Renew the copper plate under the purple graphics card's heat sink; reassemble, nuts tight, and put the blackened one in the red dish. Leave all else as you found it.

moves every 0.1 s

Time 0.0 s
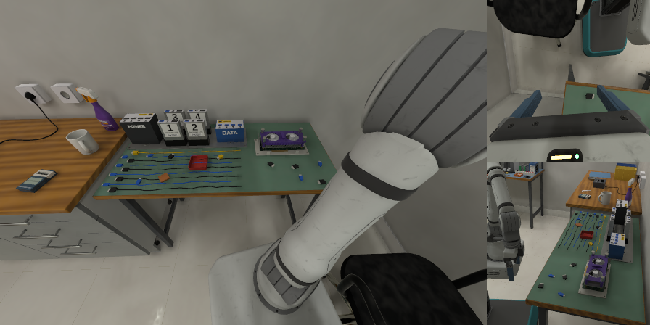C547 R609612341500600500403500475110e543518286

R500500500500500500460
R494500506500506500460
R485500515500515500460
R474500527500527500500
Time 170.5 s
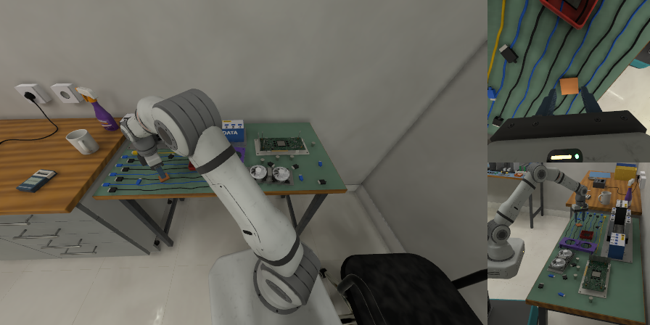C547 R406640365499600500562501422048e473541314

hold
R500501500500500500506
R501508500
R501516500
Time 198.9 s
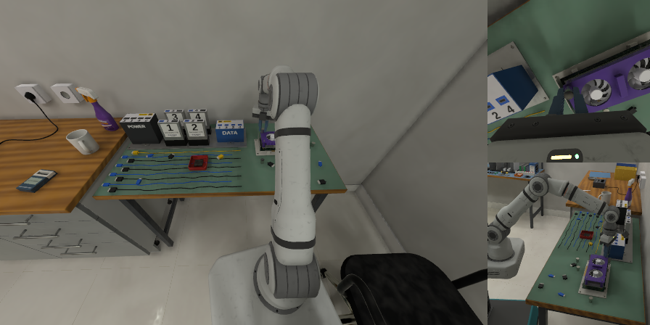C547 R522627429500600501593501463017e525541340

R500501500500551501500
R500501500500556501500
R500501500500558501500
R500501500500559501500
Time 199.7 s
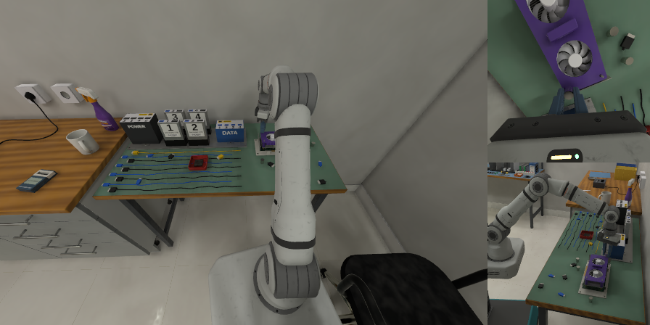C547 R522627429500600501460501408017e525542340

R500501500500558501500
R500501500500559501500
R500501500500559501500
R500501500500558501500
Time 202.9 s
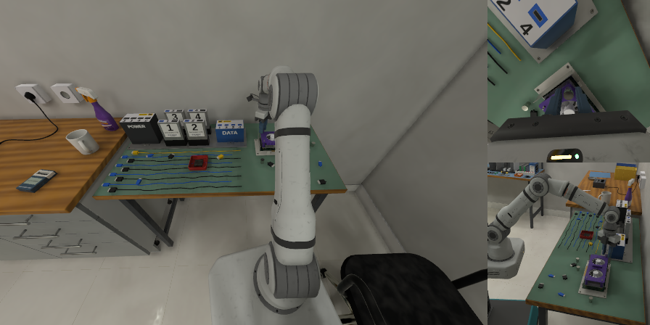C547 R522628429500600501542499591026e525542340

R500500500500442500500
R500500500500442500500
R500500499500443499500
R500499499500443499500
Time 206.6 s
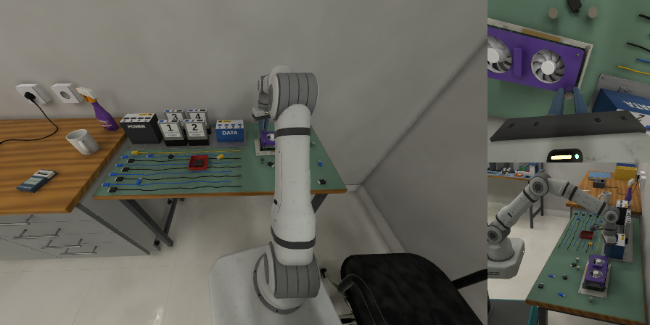C547 R522627429500600501403500476017e525541340

R500499501500558501500
R500499501500558501500
R500499501500558501500
R500499501500558501500
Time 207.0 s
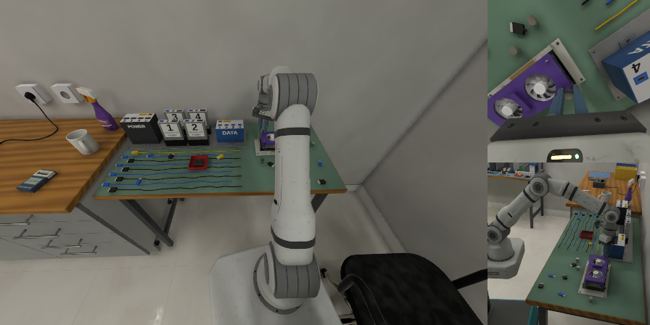C547 R522627429500600500416500554017e525542340

R500499501501558501500
R500499501501558500500
R500499500501557500500
R500499500501557500500
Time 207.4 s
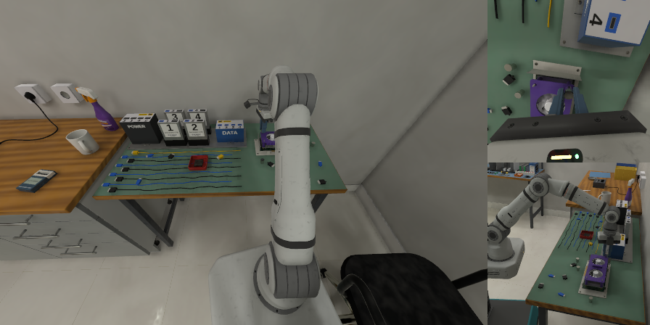C547 R522627429500600500482500598017e525542340

R500499500501558500500
R500499500501558500500
R500499500501558500500
R500499500501558500500
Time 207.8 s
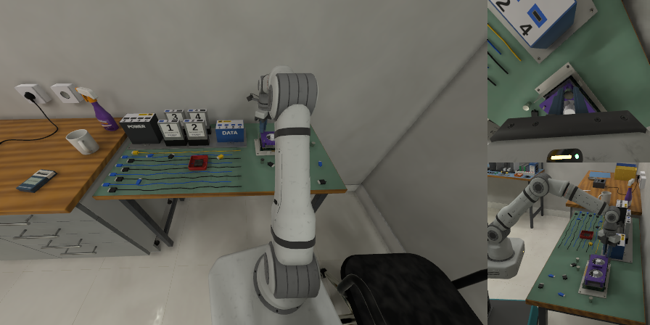C547 R522627429500600500560500580017e525542340

R500499500501557500500
R500499500501551500500
R500499500501543500500
R500499500500526500500
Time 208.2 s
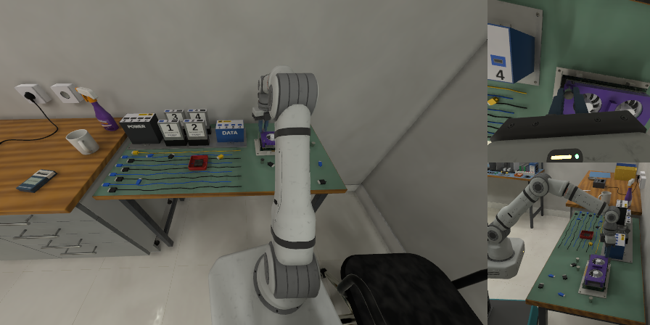C547 R522627429500600501597500524017e525542340

R500499500500510500500
R500499500500502500500
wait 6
R500498500
hold
hold
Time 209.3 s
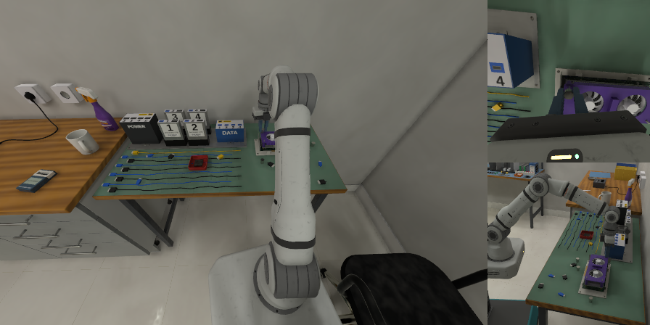C547 R522627429500600501598500521017e525542340

R500498500500499500510
R500498500500495500509
R500498500500481500500
R500500499500466500500
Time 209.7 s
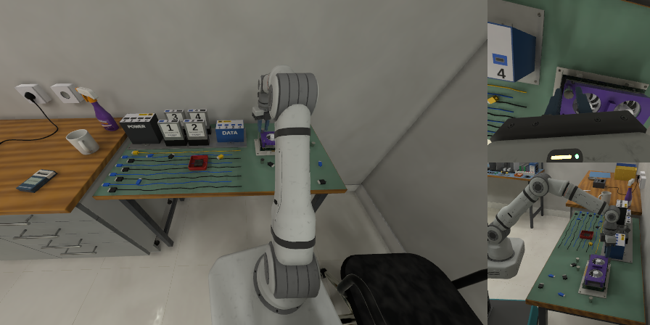C547 R522627429500600501593500538026e525542340

R500501499500454500500
R500500499500447500500
R500500500500443500500
R500500500500442500500
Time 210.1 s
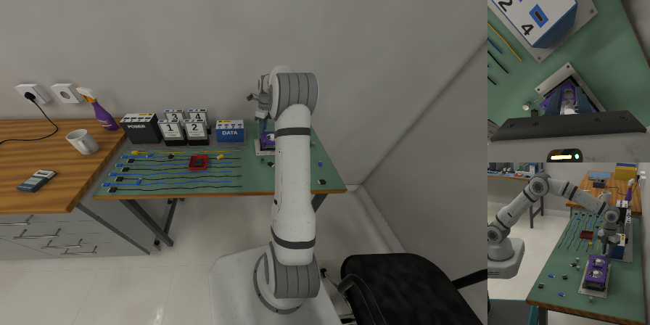C547 R522627429500600501542499591026e525541340

R500500500500442500500
R500500500500442500500
R500500500500442500500
R500500500500443499500
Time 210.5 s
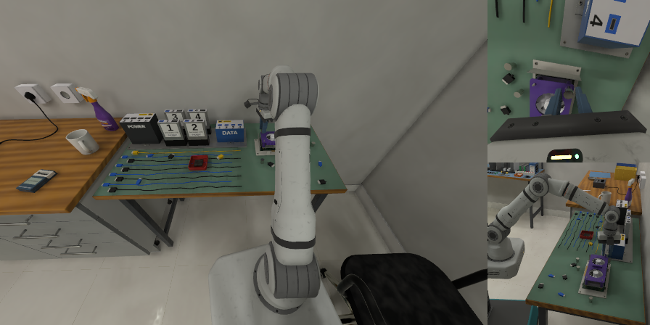C547 R522627429499600501462499592026e525542340

R500500500500443499500
R500500499500442500500
R500500499500442500500
R501499500500442500500
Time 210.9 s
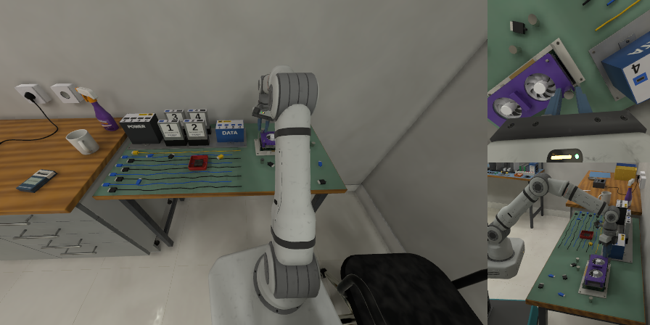C547 R522627429500600501406499535026e525542340

R500499500500442500500
R500500500500442500500
R500500500500443499500
R500500500500443499500
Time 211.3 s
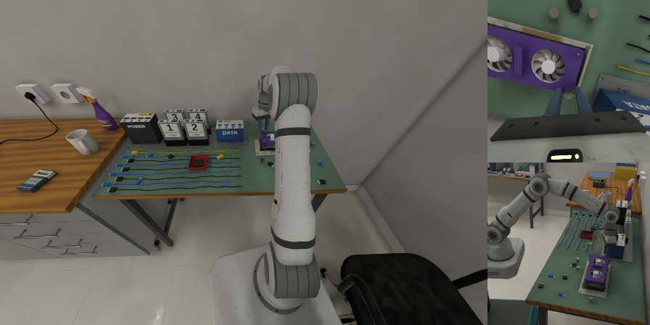C547 R522627429500600501411500455026e525542340

R500500500500442500500
R500499500500442500500
R500499500500442500500
R500500500500442500500
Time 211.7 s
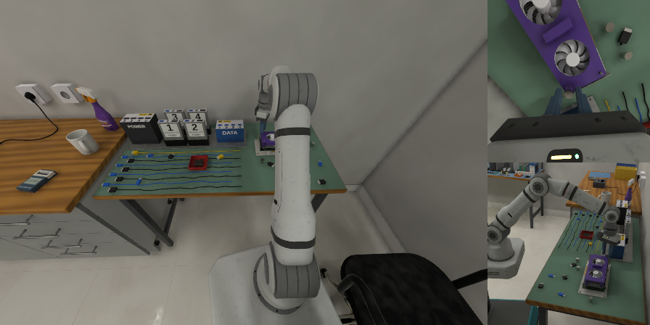C547 R522627429500600501472500404026e525542340

R500500499500442500500
R500500499500444500500
R500499500501449500500
R500500500501457500500
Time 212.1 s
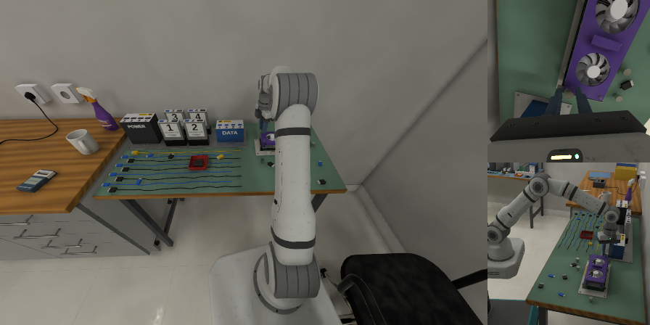C547 R522627429499600501546501411026e525542340

R500500500500474499500
R500500500500490499500
R500500500500498500500
hold
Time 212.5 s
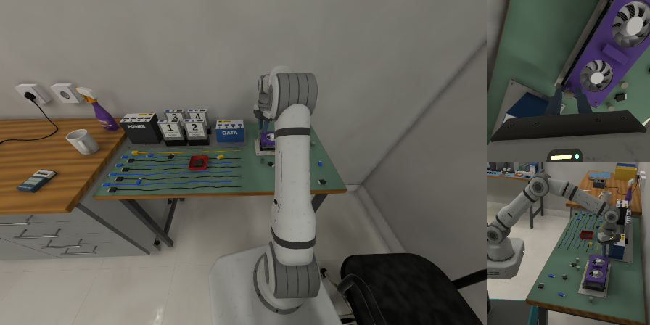C547 R522627429500600501560501420026e525542340

hold
R500500500500501500474
R500500500500505500500
R500499500500519500500
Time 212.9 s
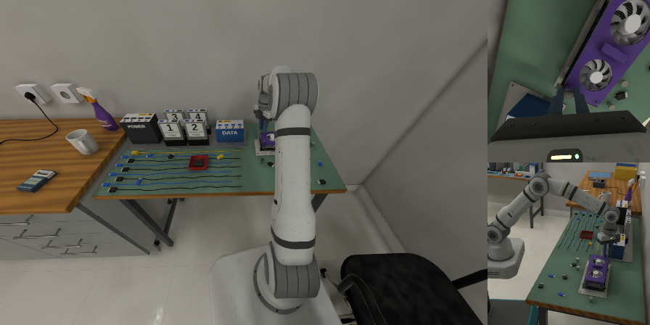C547 R522627429500600501555501417018e525542340

R500499500500534500500
R500499500500546500500
R500499500500553500500
R500499500500557500500
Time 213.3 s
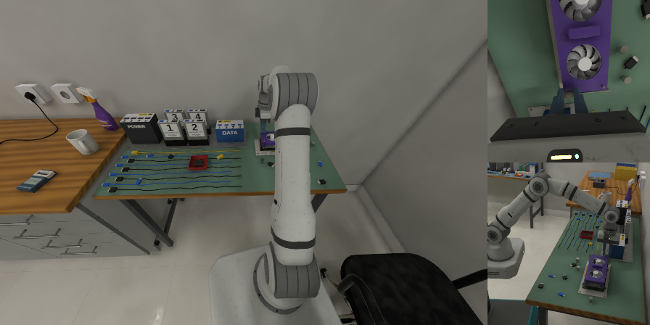C547 R522627429500600501491501400017e525542340

R500499500500558501500
R500499500500558501500
R500499500500558500500
R500499500500558500500
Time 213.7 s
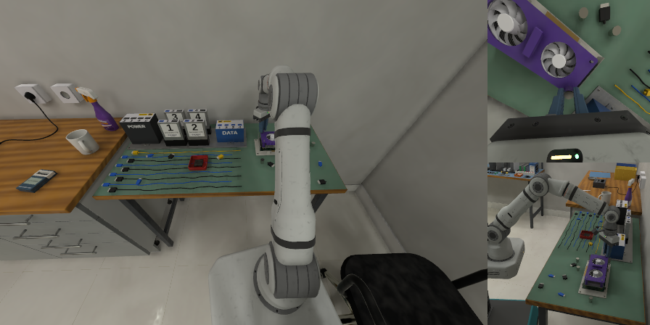C547 R522627429500600501421500439017e525542340

R500499500500558500500
R500499500500558500500
R500499500500558501500
R500499500500558501500
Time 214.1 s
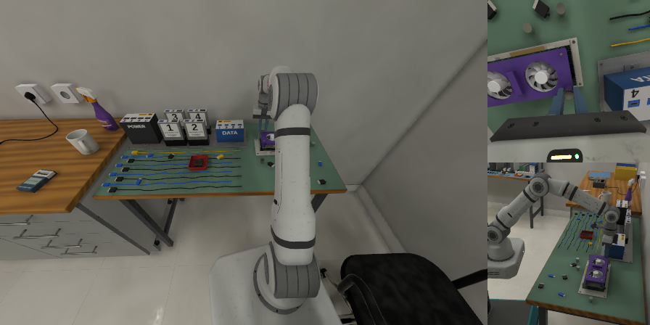C547 R522627429500600500401500517017e525542340

R500499500500557500500
R500500500500557500500
R500500500501558500500
R500500500501558500500
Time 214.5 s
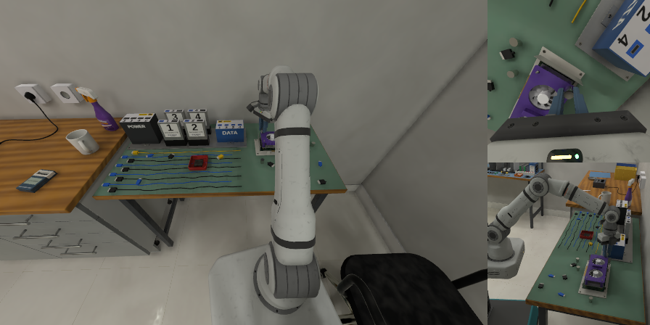C547 R522627429500600501445500583017e525542340

R500500500500558501500
R500500500500558501500
R500500500500558500500
R500500500500558500500
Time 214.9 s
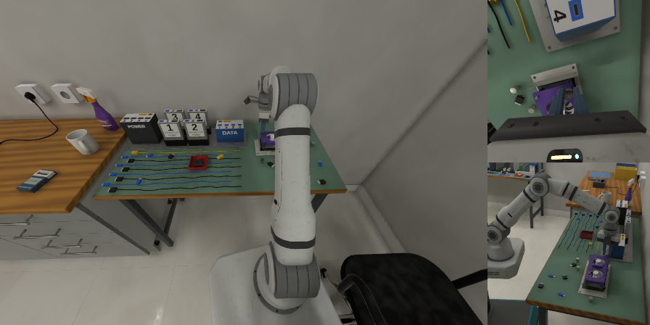C547 R522627429500600500524500597017e525542340

R500500500501558500500
R500500500500557500500
R500500500500556500500
R500500500500552500500
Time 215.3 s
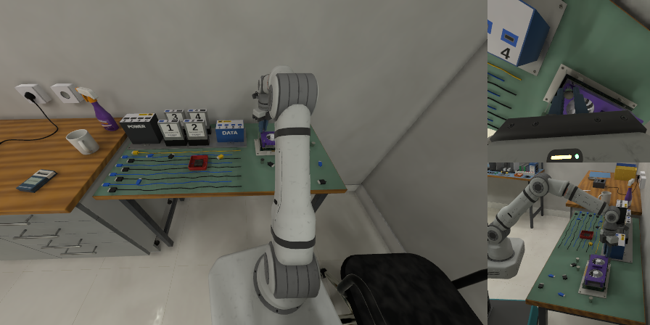C547 R522627429500600500586500550017e525542340

R500500500500544500500
R500500500500526500500
R500499500500510500500
hold
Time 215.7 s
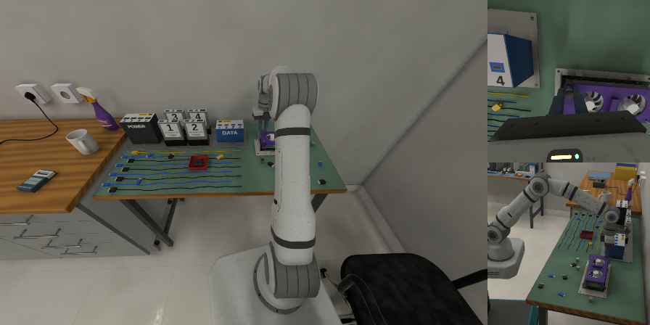C547 R522627429500600500598500520017e525542340

hold
R500499500500499500510
R500499500500495500509
R500499500500481500500
R500500500500466500500
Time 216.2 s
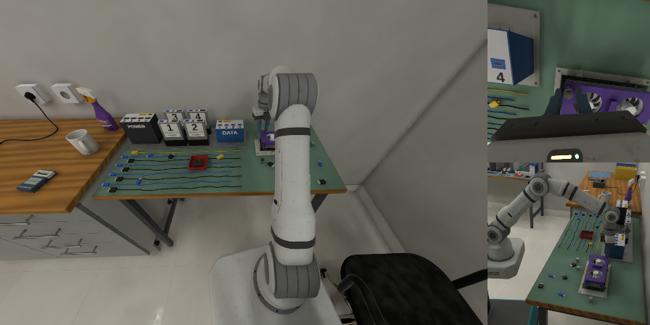C547 R522627429500600501595500531027e525542340

R500500500500454500500
R500500500500447500500
R500500499500443500500
R500500499500442500500
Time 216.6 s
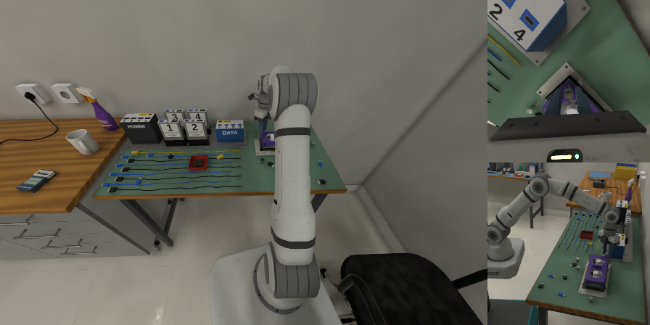C547 R522627429500600501551500586026e525542340

R500500500500442500500
R500500500500442500500
R500500500500442500500
R500499500500442500500
